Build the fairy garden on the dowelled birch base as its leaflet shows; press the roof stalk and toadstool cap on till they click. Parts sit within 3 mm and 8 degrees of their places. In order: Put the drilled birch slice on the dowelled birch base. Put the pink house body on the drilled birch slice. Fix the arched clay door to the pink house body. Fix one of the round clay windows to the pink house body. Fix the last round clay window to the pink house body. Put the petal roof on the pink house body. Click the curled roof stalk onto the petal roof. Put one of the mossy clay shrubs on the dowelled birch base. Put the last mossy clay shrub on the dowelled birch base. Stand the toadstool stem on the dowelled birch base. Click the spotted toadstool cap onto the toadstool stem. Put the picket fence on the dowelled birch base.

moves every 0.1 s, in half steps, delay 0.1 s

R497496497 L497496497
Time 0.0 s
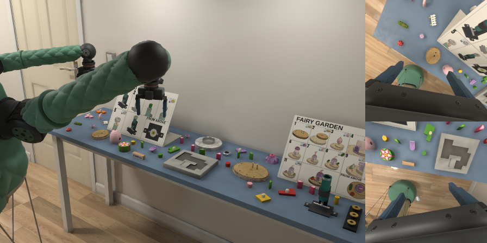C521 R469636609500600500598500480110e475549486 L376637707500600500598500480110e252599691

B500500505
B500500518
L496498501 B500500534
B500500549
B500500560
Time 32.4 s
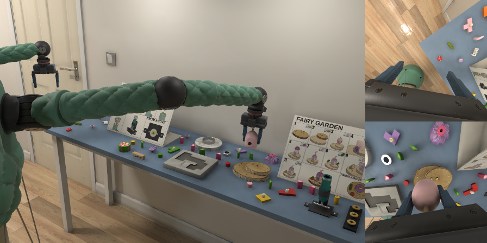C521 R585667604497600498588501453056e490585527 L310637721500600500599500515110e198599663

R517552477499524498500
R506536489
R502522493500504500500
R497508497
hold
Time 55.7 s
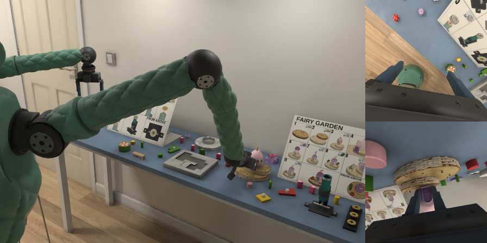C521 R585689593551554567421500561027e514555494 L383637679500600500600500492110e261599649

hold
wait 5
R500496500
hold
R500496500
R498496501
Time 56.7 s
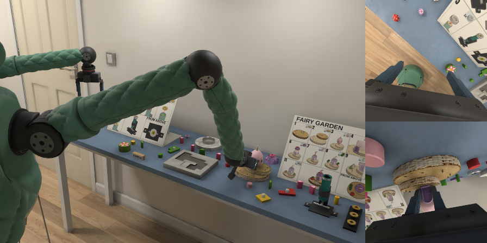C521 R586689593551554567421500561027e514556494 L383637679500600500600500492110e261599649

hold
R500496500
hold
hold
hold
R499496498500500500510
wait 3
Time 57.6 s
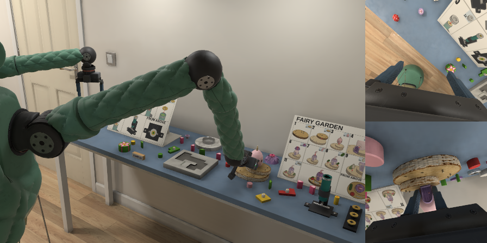C521 R586689594551554567421500561037e514556494 L383637679500600500600500492110e261599649

hold
hold
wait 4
R491488489
R483480477500498500500
R476470457494492500500
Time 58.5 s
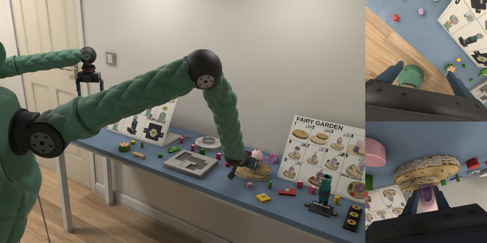C521 R585688592551554567420500561037e514555494 L383637679500600500600500492110e261599649

R468468448490484501503
R450474485486474502500
R433486539481468503500
R425496575480466501500
R428500586483466502500
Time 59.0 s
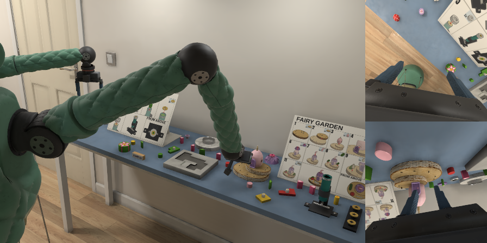C521 R571683594535564569409507540040e510549486 L383637679500600500600500492110e261599649

R428498591484464503500
R430496587486462502500
R431494586487462500500
R433494587489464502500
R431496591490462504500
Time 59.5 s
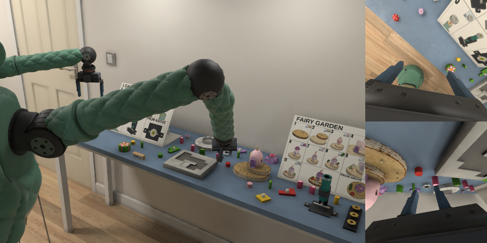C521 R554683615513573567401509509040e515561484 L383637679500600500600500492110e261599649

R431498591491462502500
R431498591493462504500
R434498589493462504500
R434496589495462504500
R435496587497462503500
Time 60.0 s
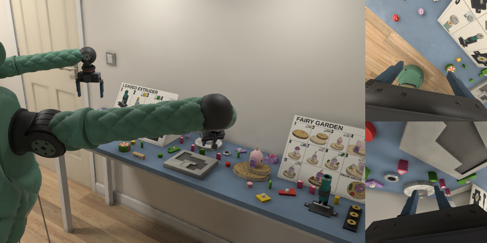C521 R534684642485579560405505470040e525593492 L383637679500600500600500492110e261599649

R437496589498460504500
R440496589500462506500
R439496592501462504500
R442498595502462506500e483664618
R448498595504462507500
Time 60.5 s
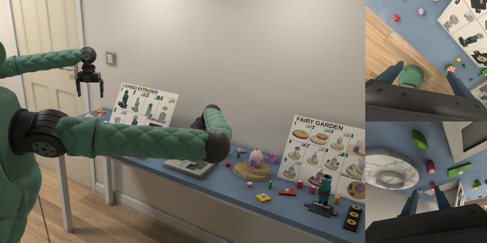C521 R520684664464578551419501441040e527624507 L383637679500600500600500492110e261598649

R456496596505462506500
R469498598505462506500
R486502594507466508500
R494510576507472508500
R499518551505478506500
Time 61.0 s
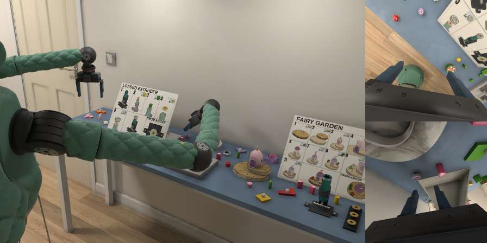C521 R512685690442572538444499417040e517652542 L383637679500600500600500492110e261598649

R500518524504488502500
R498516504
R500508494
R500500497
hold
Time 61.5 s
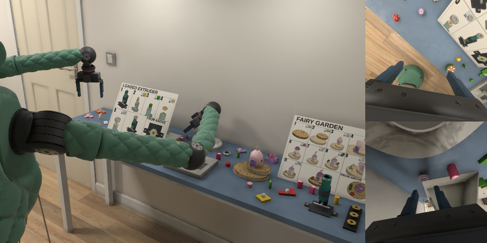C521 R511690695438571535451500413040e511657553 L383637679500600500600500492110e260598649

hold
hold
hold
hold
R502496496
hold
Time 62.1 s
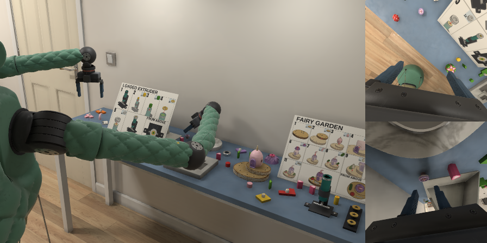C521 R512690696438571535451500413040e511657554 L383637679500600500600500492110e260598649

hold
hold
hold
R497494497
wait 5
R497496500
hold
R496496498
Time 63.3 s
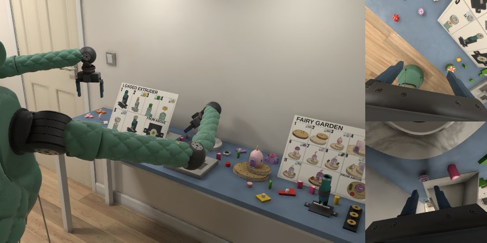C521 R512690695438571535451500413040e511657554 L383637679500600500600500492110e260598649

hold
hold
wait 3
R499506498
R499516496
R497522497
